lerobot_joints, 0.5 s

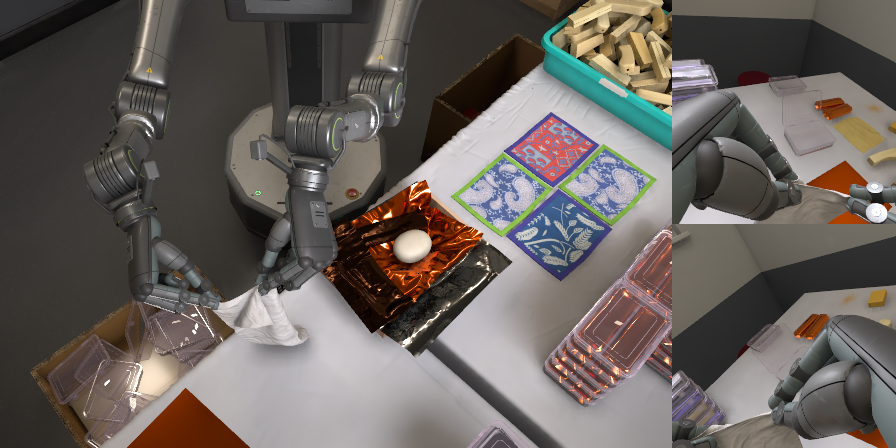R joints 63 17 62 40 -59 54, 949 -113 1029, 28 82 -49, 94 -33 -1, 0, tips 13 50 148, 22 60 149, 8 54 74, -12 51 67, -26 49 60. L joints 75 0 59 1 -77 70, 929 -27 1045, 35 -57 -74, -85 -53 1, 0, tips 17 -45 149, 20 -60 149, 8 -54 75, -12 -51 67, -26 -50 60. Torso joints 596. Camera 1337 61 1842, -55 2 -84, 1 100 2
{"right_j1.pos": 63.3, "right_j2.pos": 17.1, "right_j3.pos": 62.2, "right_j4.pos": 40.0, "right_j5.pos": -59.4, "right_j6.pos": 54.2, "right_grip.pos": 0, "right_thumb_x.pos": 13.1, "right_thumb_y.pos": 50.3, "right_thumb_z.pos": 148.2, "right_index_x.pos": 22.4, "right_index_y.pos": 59.7, "right_index_z.pos": 149.3, "right_middle_x.pos": 7.7, "right_middle_y.pos": 53.8, "right_middle_z.pos": 74.4, "right_ring_x.pos": -11.9, "right_ring_y.pos": 51.2, "right_ring_z.pos": 66.6, "right_little_x.pos": -26.1, "right_little_y.pos": 49.4, "right_little_z.pos": 60.2, "left_j1.pos": 74.8, "left_j2.pos": 0.1, "left_j3.pos": 59.3, "left_j4.pos": 1.4, "left_j5.pos": -76.8, "left_j6.pos": 70.4, "left_grip.pos": 0, "left_thumb_x.pos": 17.1, "left_thumb_y.pos": -44.8, "left_thumb_z.pos": 149.4, "left_index_x.pos": 20.0, "left_index_y.pos": -60.2, "left_index_z.pos": 149.2, "left_middle_x.pos": 7.6, "left_middle_y.pos": -53.9, "left_middle_z.pos": 75.0, "left_ring_x.pos": -11.9, "left_ring_y.pos": -51.5, "left_ring_z.pos": 66.6, "left_little_x.pos": -26.0, "left_little_y.pos": -49.7, "left_little_z.pos": 60.3, "t1.pos": 596.3}

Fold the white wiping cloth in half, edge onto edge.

{"right_j1.pos": 66.0, "right_j2.pos": 14.0, "right_j3.pos": 52.7, "right_j4.pos": 30.9, "right_j5.pos": -49.5, "right_j6.pos": 59.2, "right_grip.pos": 0, "right_thumb_x.pos": 19.3, "right_thumb_y.pos": 65.2, "right_thumb_z.pos": 143.5, "right_index_x.pos": 22.5, "right_index_y.pos": 45.6, "right_index_z.pos": 143.7, "right_middle_x.pos": 7.7, "right_middle_y.pos": 53.8, "right_middle_z.pos": 74.3, "right_ring_x.pos": -12.2, "right_ring_y.pos": 50.6, "right_ring_z.pos": 66.8, "right_little_x.pos": -25.6, "right_little_y.pos": 49.2, "right_little_z.pos": 60.4, "left_j1.pos": 76.3, "left_j2.pos": 0.4, "left_j3.pos": 47.0, "left_j4.pos": -1.4, "left_j5.pos": -60.8, "left_j6.pos": 76.5, "left_grip.pos": 0, "left_thumb_x.pos": 19.2, "left_thumb_y.pos": -64.0, "left_thumb_z.pos": 143.3, "left_index_x.pos": 22.7, "left_index_y.pos": -44.6, "left_index_z.pos": 143.7, "left_middle_x.pos": 7.6, "left_middle_y.pos": -54.0, "left_middle_z.pos": 75.0, "left_ring_x.pos": -12.6, "left_ring_y.pos": -51.6, "left_ring_z.pos": 66.9, "left_little_x.pos": -25.2, "left_little_y.pos": -48.8, "left_little_z.pos": 60.8, "t1.pos": 596.2}
